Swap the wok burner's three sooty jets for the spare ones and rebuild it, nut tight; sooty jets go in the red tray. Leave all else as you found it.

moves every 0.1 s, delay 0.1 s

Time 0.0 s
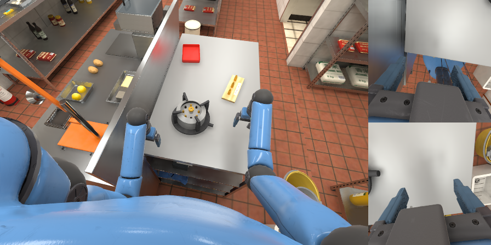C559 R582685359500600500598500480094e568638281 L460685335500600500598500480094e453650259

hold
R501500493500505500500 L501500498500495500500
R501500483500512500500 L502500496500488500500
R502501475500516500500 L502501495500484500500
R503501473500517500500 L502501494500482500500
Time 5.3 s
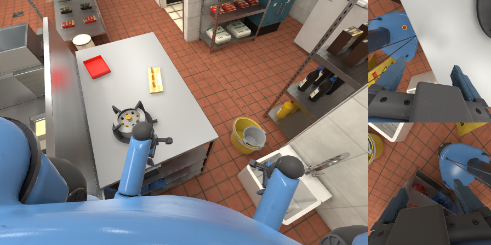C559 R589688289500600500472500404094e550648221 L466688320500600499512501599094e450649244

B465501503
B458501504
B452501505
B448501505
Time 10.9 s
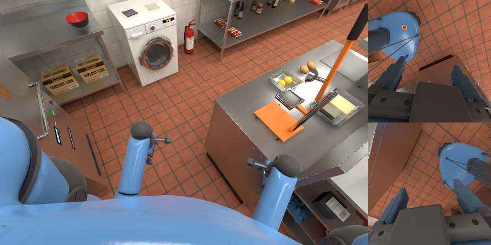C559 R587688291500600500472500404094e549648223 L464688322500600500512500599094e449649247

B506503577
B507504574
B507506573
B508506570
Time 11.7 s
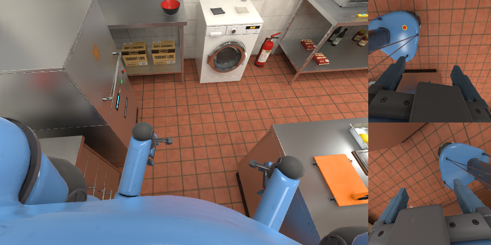C559 R589687289500600500472500404094e551648222 L466687321500600500512500599094e451649245

B504504552
B504504548
B503503543
B503502539
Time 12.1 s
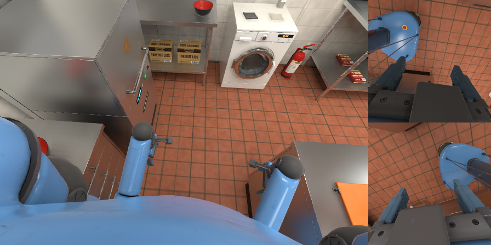C559 R589687290500600500472500404094e551648223 L466687321500600500512500599094e451649246

B503502534
B503502529
B502501525
B501501520
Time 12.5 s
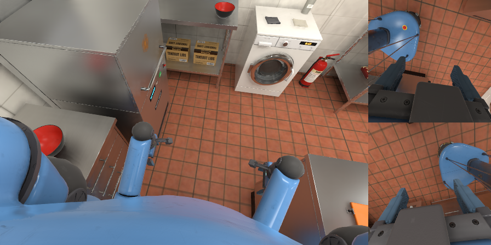C559 R589687290500600500472500404094e551648222 L466687321500600500512500599094e451649245

B501501514
B501501509
hold
hold
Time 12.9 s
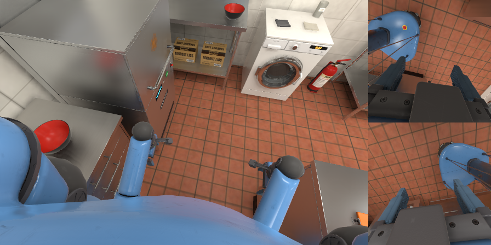C559 R589687290500600500472500404094e551648222 L466687321500600500512500599094e451649246

hold
hold
hold
hold
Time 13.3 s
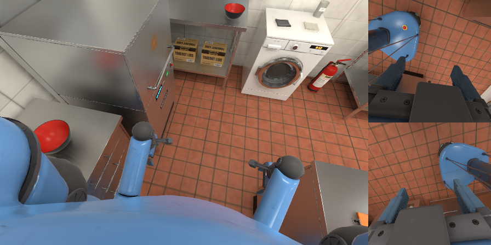C559 R589687290500600500472500404094e551648222 L466687321500600500512500599094e451649246

B501500499
B502501498
B504501498
B505501497
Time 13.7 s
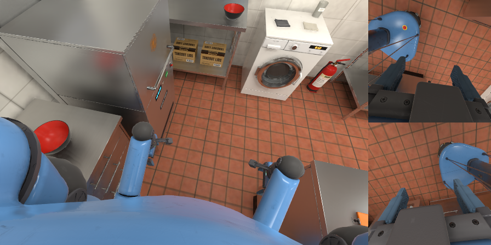C559 R589687290500600500472500404094e551648223 L466687321500600500512500599094e451649246

B507501496
B508502495
B509502494
B510503493
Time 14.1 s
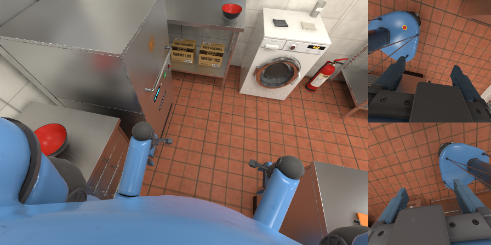C559 R589687290500600500472500404094e551648222 L466687321500600500512500599094e451649246

B512503492
B513503491
B514503490
B515503489
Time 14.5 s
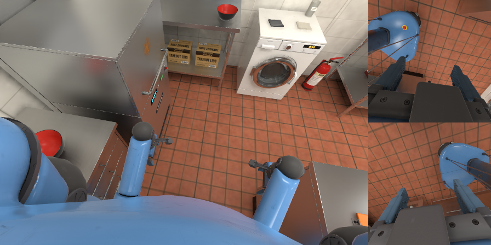C559 R589687290500600500472500404094e551648222 L466687321500600500512500599094e451649246

B517504489
B518504488
B519504487
B520505486
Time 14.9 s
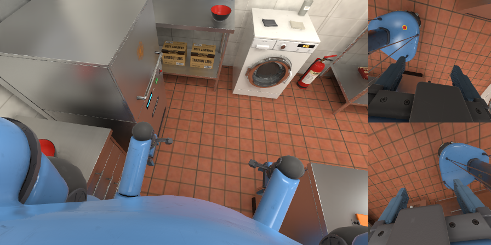C559 R589687290500600500472500404094e551648222 L466687321500600500512500599094e451649246

B522505485
B523505484
B524505484
B525506483
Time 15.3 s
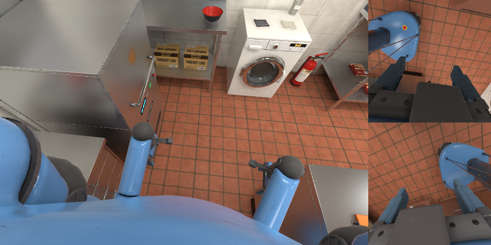C559 R589687290500600500472500404094e551648222 L466687321500600500512500599094e451649246

B526506482
B527506481
B528506481
B532506481
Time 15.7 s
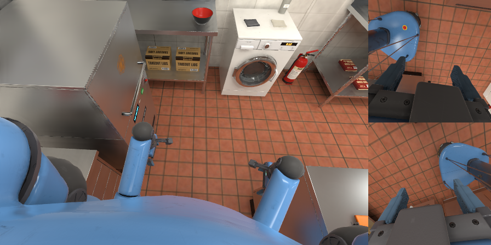C559 R588688288500600500472500404094e550648219 L466688319500600499512501599094e450649242

B534505481
B532505480
B531505479
B532506479
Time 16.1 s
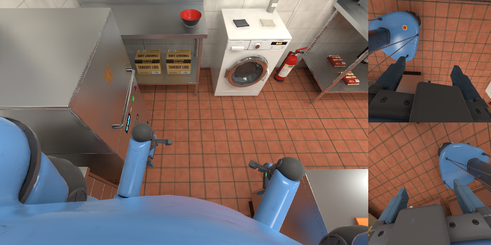C559 R589687289500600500472500404094e551648222 L466687321500600500512500599094e451649245

B533507477
B534509475
B536509474
B537509474
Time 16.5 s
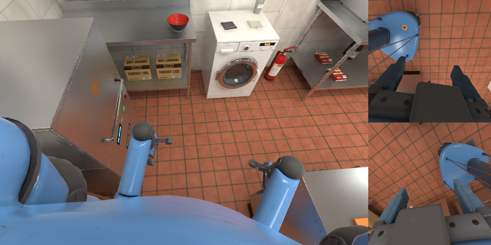C559 R589688289500600500472500404094e550648221 L466688321500600500512500599094e450649245

B537509473
B537509473
B538509473
B539509473
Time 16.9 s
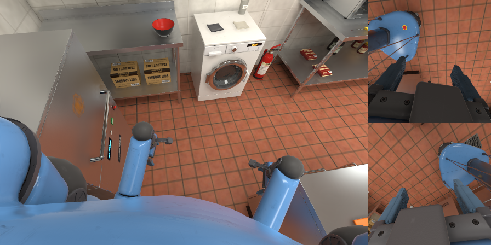C558 R589687290500600500472500404094e551648223 L466687322500600500512500599094e451649246

B540509473
B541508473
B542509472
B542509471
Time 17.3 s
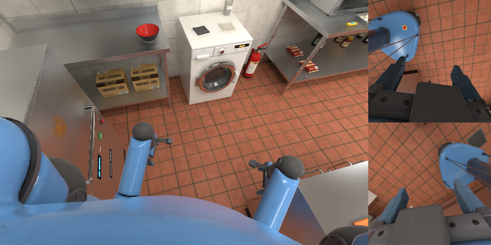C559 R589687290500600500472500404094e551648222 L466687321500600500512500599094e451649245

B543509471
B543509471
B543509470
B544509470
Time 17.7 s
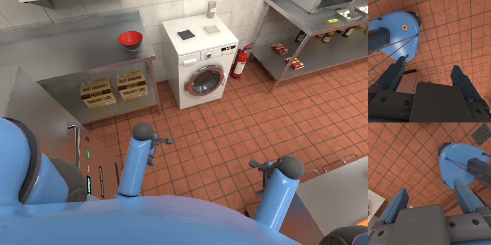C559 R589687290500600500472500404094e551648222 L466687321500600500512500599094e451649246

B544509470
B544509470
B545510470
B545510470
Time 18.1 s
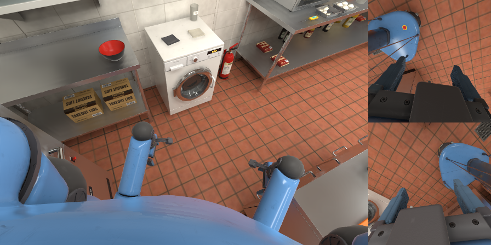C559 R589687290500600500472500404094e551648222 L466687321500600500512500599094e451649246

B545509469
B545509469
B546510469
B545510469
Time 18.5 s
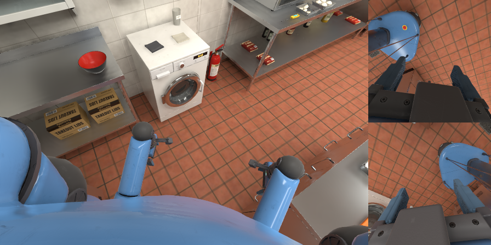C559 R589687290500600500472500404094e551648222 L466687321500600500512500599094e451649246

B545509469
B545509469
B546510469
B546510469
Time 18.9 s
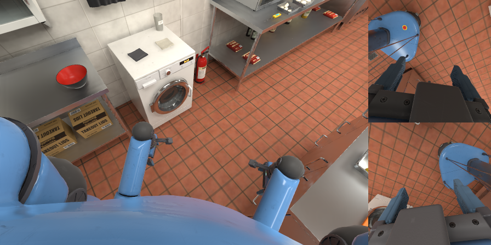C559 R589687290500600500472500404094e551648223 L466687321500600500512500599094e451649246

B545509469
B545509469
B545510470
B544510470
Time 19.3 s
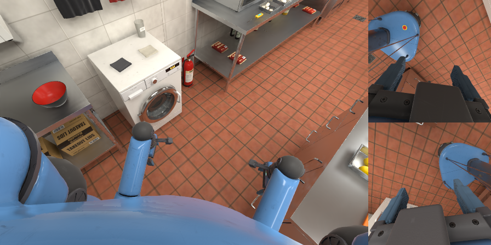C559 R589687290500600500472500404094e551648222 L466687321500600500512500599094e451649245

B544509470
B544509470
B544509471
B543509471
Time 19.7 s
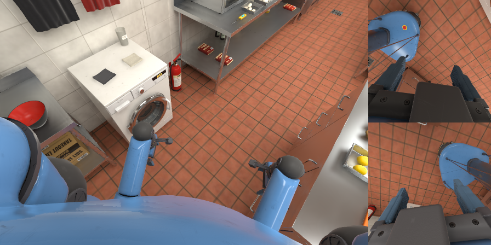C559 R589687290500600500472500404094e551648222 L466687321500600500512500599094e451649246

B543509471
B542509471
B542509471
B541509472
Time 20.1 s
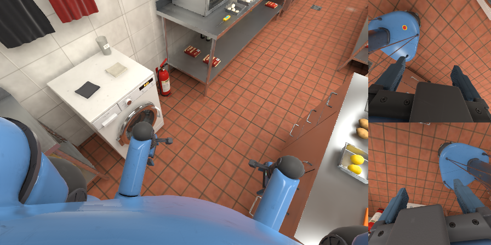C559 R589687290500600500472500404094e551648222 L466687321500600500512500599094e451649245

B541509472
B540508473
B539508473
B538508474
